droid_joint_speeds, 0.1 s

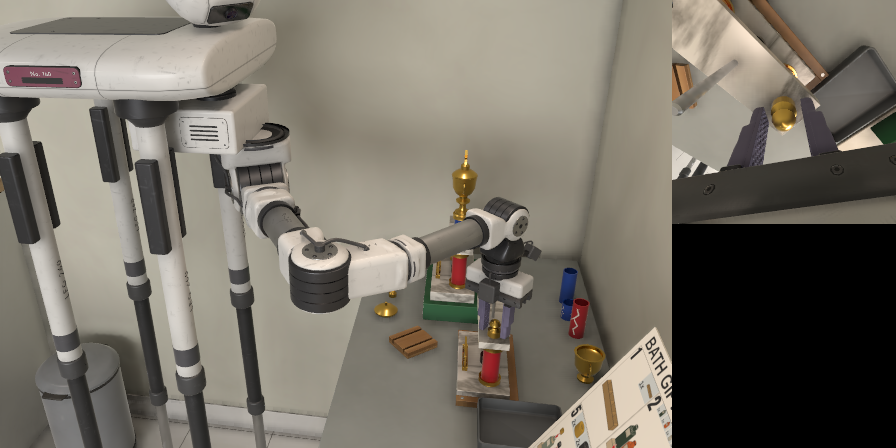R joints 64 88 -90 110 -92 90 -13, 706 -70 153, 0 0 -100, 86 -51 0, 34. Torso joints 667. Base. Camera 625 -1096 856, -19 88 -44, 98 20 -3

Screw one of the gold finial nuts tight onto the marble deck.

[-0.04, 0.02, 0.01, -0.03, 0.03, 0.06, -2.04, 0.69, -0.010, 0.000, 0.000, 0.00]
